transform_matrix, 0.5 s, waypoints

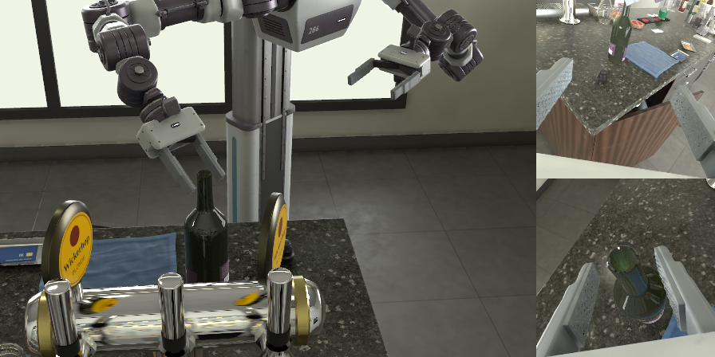R 441 -674 253, 82 0 -58, 0 -100 0, 57. L 408 -167 275, 4 -98 -19, -100 -4 -3, 104. Camera 1294 -1376 938, -60 60 -52, 70 71 2
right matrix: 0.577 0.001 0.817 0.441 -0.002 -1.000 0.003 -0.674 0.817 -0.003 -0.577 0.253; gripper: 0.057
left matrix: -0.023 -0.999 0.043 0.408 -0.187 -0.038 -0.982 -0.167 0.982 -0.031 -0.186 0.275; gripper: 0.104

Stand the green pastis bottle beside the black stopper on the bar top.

right matrix: 0.573 0.000 0.819 0.455 0.001 -1.000 0.000 -0.674 0.819 0.001 -0.573 0.231; gripper: 0.003
left matrix: -0.023 -0.999 0.043 0.407 -0.187 -0.038 -0.982 -0.167 0.982 -0.031 -0.186 0.275
